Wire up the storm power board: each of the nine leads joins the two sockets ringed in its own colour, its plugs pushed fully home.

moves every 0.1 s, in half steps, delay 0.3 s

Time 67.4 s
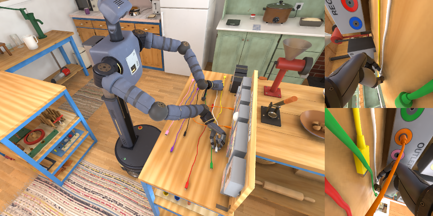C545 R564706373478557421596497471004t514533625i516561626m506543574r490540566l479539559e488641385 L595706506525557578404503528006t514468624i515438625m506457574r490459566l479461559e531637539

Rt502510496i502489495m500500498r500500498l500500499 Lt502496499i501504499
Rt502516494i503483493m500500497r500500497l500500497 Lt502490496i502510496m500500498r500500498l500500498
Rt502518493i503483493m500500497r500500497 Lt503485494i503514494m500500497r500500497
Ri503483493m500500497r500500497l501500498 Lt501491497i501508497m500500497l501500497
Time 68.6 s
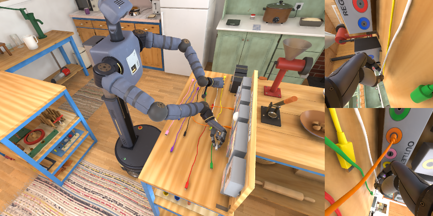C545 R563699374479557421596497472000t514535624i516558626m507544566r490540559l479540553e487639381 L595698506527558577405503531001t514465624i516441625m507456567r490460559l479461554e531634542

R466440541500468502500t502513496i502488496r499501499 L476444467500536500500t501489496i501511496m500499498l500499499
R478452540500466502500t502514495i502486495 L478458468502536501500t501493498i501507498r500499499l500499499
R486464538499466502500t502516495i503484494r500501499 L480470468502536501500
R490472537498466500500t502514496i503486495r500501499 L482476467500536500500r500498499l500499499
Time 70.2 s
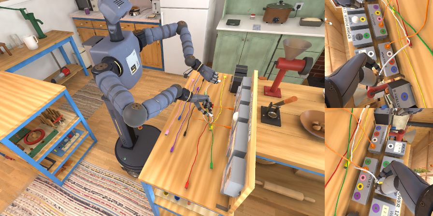C545 R555668404553556437577499563001t514535624i516558626m507545563r490543556l478542551e468616356 L580668475581556515482501598001t514464624i516441625m507455563r490457556l478458551e528611566

R502498528500466500500e490486492 L490496467500536500500
R506508527500466500500 L494504464500536502500
R510526526500466500500 L500520463502536501500
R513550522500470502500 L506540464502534500500
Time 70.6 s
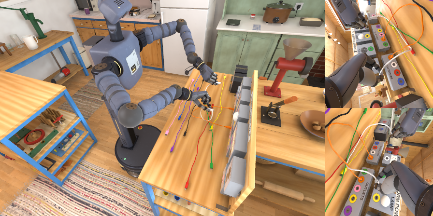C545 R555666412567557452559499581001t514535624i516558626m507545563r490543556l478542551e465613354 L578666467582556492509501600001t514464624i516441625m507455563r490457556l478458551e526608568

R519572510500480502500 L518566469500524500500
R522586499500490500500 L530588479498512500500
R525584492 L537590483500506500500t502492498i501508497
R530572489 L540578485500502500500
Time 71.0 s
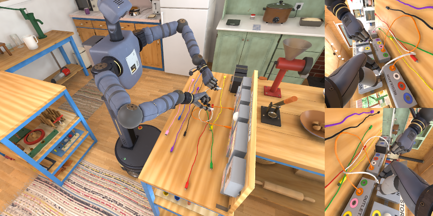C545 R558673417576557468539500592001t514535624i516558626m507545563r490543556l478542551e465614353 L578671459578557473534499594001t514464624i516441625m507455563r490457556l478458551e528607564

R540550485 L543554482t502490497i501509497
R543530482 L547536481t501488496i501510496
R540516485 L543520482t501490497i501508497
R530510487 L532512486t501493498i501506498
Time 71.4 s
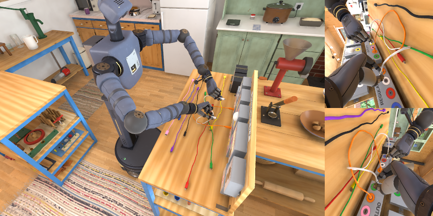C545 R564690416576557470537500593001t514535624i516558626m507545563r490543556l478542551e467627356 L586689455576557469537500593001t515465624i516442625m507455563r490457556l478458551e531622557

R515504494 L517504494
L506500499
hold
R500498500
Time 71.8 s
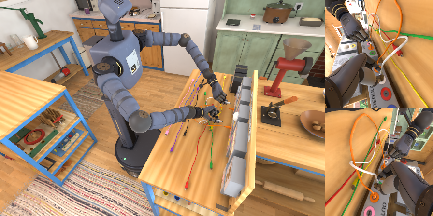C545 R572694412576557470537500593001t514535624i516558626m507545563r490543556l478542551e470630360 L595694451576557469537500593001t515465624i516441625m507455563r490457556l478458551e532626548

hold
L509500496499496496500
L517502494499492494500
L517502494
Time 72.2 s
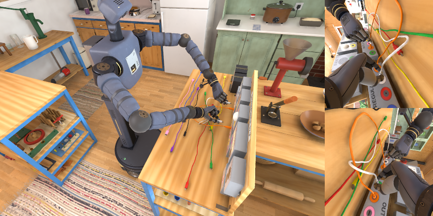C545 R572694412576557470537500593001t514535624i516558626m507545563r490543556l478542551e471630360 L595694451576557469537500593001t515465624i516441625m507455563r490457556l478458551e532627547

L515498494498498499500
L513498493498500499500
L511500493
L512500497
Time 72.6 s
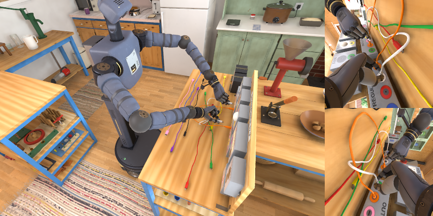C545 R572694412576557470537500593001t514535624i516558626m507545563r490543556l478542551e471630360 L598694450579555472534500594001t515465624i516441625m507455563r490457556l478458551e532629546

L514500499
Lt499491498i501508498
Lt499489497i501510497
Lt499488496i502511496
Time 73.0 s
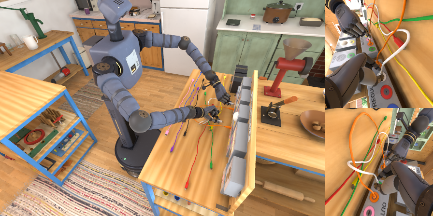C545 R572694412576557470537500593001t514535624i516558626m507545563r490543556l478542551e471630360 L600694449579554471534500594001t516465624i516441625m507455563r490457556l478458551e532630544

Lt499486495i502513495
Lt500482493i503517493
L510498498t500481493
Rt502509497i501492497 L512498497i503517493
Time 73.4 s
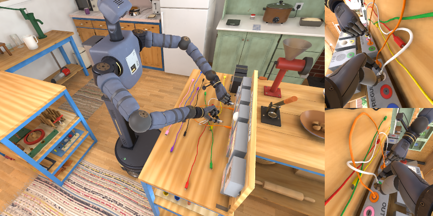C545 R572694412576557470537500593001t514535624i516558626m507545563r490543556l478542551e471630360 L601694449579554471534500594001t516464624i516442625m507455563r490457556l478458551e532630543

L514498499
L516500498
hold
hold
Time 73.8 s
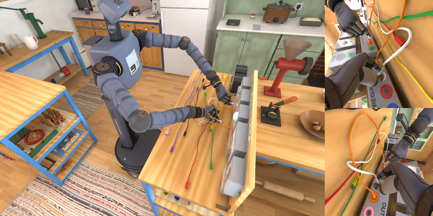C545 R572693412576557470537500593001t514535624i516558626m507545563r490543556l478542551e471630360 L601694449579554471534500594000t516464624i517442625m507455563r490457556l478458551e532630543

L514498497t499480492i502519493
Lt500478491i503520492
L518498496
L519500495t499479491i501521490
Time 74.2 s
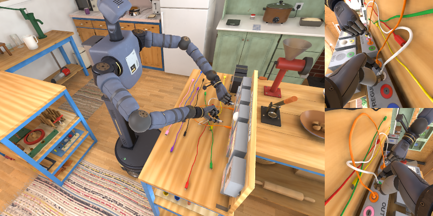C545 R572693412577557470537500593001t515535624i516558625m507545563r490543556l478542551e471630360 L601694449579555471534501594000t516464624i517442625m507455563r490457556l478458551e532630542

Lt504480492i493518491
L508502498t509485494i496513494r500500499
Lt507496499i500506498
Lt507501501i499501500m500500501r500500501l501500501
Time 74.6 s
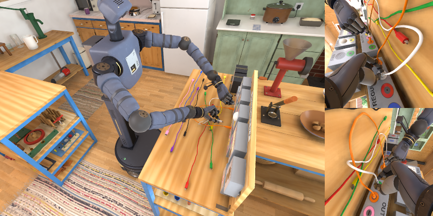C545 R572694412576557470537500593001t515535624i516558625m507545563r490543556l478542551e471630360 L603693448579554471534501594000t509452619i520451622m507455563r490457556l478458551e533629541

L508502506t505507505i496488504m500501511r500503510l501503509
hold
Lt507505504
L502502500t507501501i500501500l500500501
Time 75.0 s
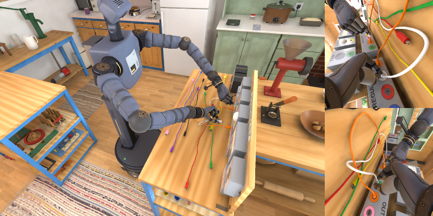C545 R572694412576557470537500593001t515535624i516558625m507545563r490543556l478542551e471630360 L603693448579554471534501594000t508452620i518452622m507456564r490457557l478459552e533630540

Lt502500501i500500501
L496498499i500503501
Li500504500
Li501506499
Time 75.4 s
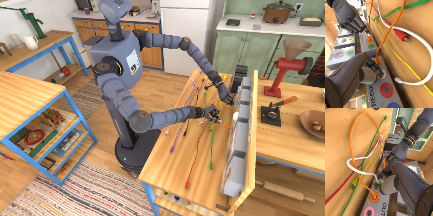C545 R573694412576557470537500593001t515535624i516558625m507545563r490543556l478542551e471630360 L604694448579554471534500594000t515457624i516444625m507456574r490460566l479461560e533630540

Lt501492497i502508497m500500499
Lt501490496i502509496m500500498r500499499l501499499
Lt501497498i501503498m500500499
Lt500509500i499493500m500500501r500500501l501500500
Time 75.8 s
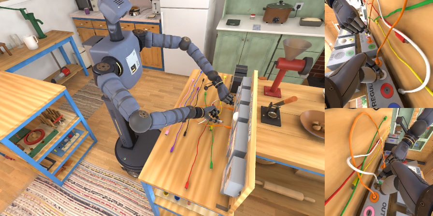C545 R572694412576557470537500593001t515535624i516558625m507545563r490543556l478542551e471630360 L604694448579554471534500594000t515458625i516446626m507456574r490460566l478461559e533630540

Rt500509498i501492498 Lt500516500i498487500l500500501
hold
hold
hold
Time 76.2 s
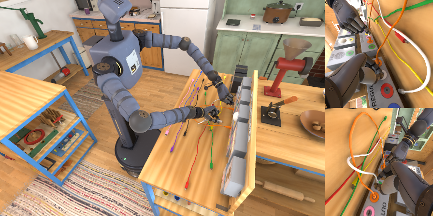C545 R572694412576557470537500593001t515535624i516558625m507545563r490543556l478542551e471630360 L604694448579554471534500594000t515461624i517443625m507456573r490460566l479461559e533630540

hold
hold
hold
hold
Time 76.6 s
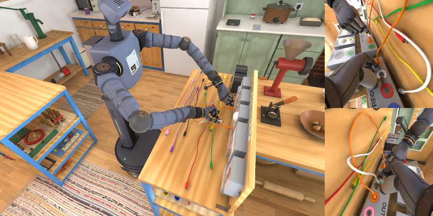C545 R572694412576557470537500593001t514535624i516558626m507545563r490543556l478542551e471630360 L604694448579554471534500594013t515473624i515434625m507456574r490460566l479461560e533630540

hold
R476492510 L474492510
R452484523 L450484524
R447466539 L440466543
R461448554 L448450557
R488436562 L466440567500502502500
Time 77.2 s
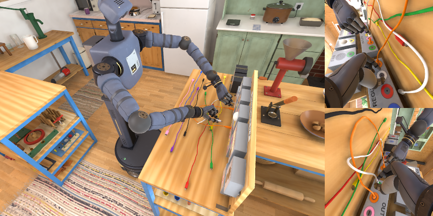C545 R569693414576557470537500593001t514535624i516558626m507545563r490543556l478542551e470630359 L600693449579554471534500594013t515473624i515433625m507456574r490460566l479461560e532629543

R511432565 L484438573
R524434566 L493438578
R525440572e555456545 L492440582500502502500
R524446579e557458552 L489446587501502504500
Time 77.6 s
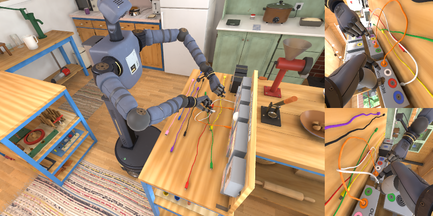C545 R563681425577557470537500593001t514535624i516558626m507545563r490543556l478542551e470625359 L591682462579554471535500594013t515473624i515433625m507456574r490460566l479461560e530621559

R525452582 L488454591501502504500
R530466585 L491464593
R535486582 L493478594502502501500
R540524565 L499512586
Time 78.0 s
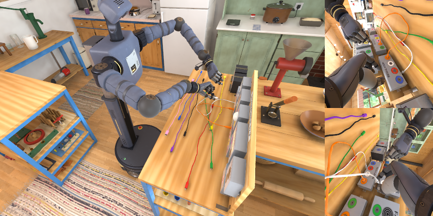C545 R569669441576557470537500593001t514535624i516558626m507545563r490543556l478542551e482616367 L589670480577556470536501593013t515473624i515433625m507456574r490460566l479461560e523607574

R542558540t502509497i501491497 L506544570502502501500
R540582513t503511496i502489496e515558538 L513576538
R536588494t502512496i502487496e506558527 L520590508500500502500
R535582484t502514495i502486495 L525590492
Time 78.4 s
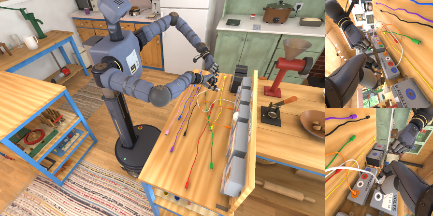C545 R576670457576557469537500593001t514535624i516558626m507545563r490543556l478542551e492616381 L587668499577556470537500593013t515473624i515433625m507456574r490460566l479461560e514601585

R539568481t502513496i502488496 L532576486
R543546480t501508498i501492498 L539554483
R543528482 L543534482
R538516485 L539518483
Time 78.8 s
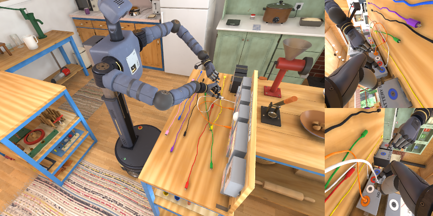C545 R585687456576557470537500593001t514536624i516558626m507545563r490543556l478542551e494628389 L592687501576558469537500593013t515473624i515433625m507456574r490460566l479461560e516613584

R530510487 L532508486
R517504492 L517502494
hold
L498500500
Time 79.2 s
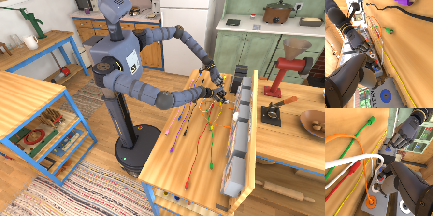C545 R594693452576557470537500593001t514535624i516558626m507545563r490543556l478542551e495633393 L601694497576557469537500593013t515473624i515433625m507456574r490460566l479461560e522621575

hold
hold
R507500494500500498500
R516500490499498494500
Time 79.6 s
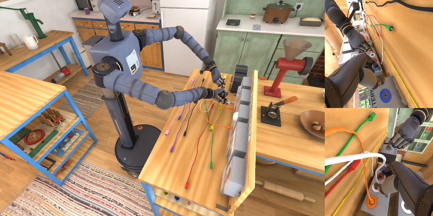C545 R595694452576557470537500593001t514535624i516558626m507545563r490543556l478542551e496633395 L602694497576557470537500593013t515473624i515433625m507456574r490460566l479461560e523621573

R519500492497498495500
R515502494
R513500495
R511500495
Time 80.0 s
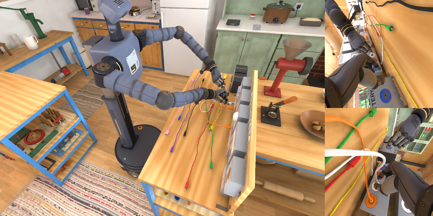C545 R597694450578555470536500593001t514535624i516558626m507545563r490543556l478542551e496634395 L602694497576557470537500593013t515473624i515433625m507456574r490460566l479461560e523622573

R511498493
R510498491
R510500489t501510497i502490497
Rt501512496i502488496
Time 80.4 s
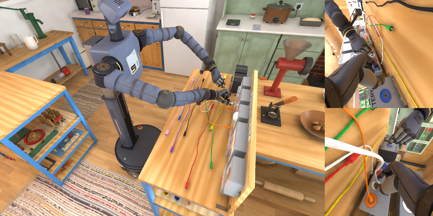C545 R600694450578555470536500593001t514535624i516558626m507545563r490543556l478542551e496634397 L602694497576557470537500593013t515473624i515433625m507456574r490460566l479461560e523622573

Rt501513496i502487495
Rt501515495i502485494
Rt501517494i503482493
R508500492t502520492i504481492
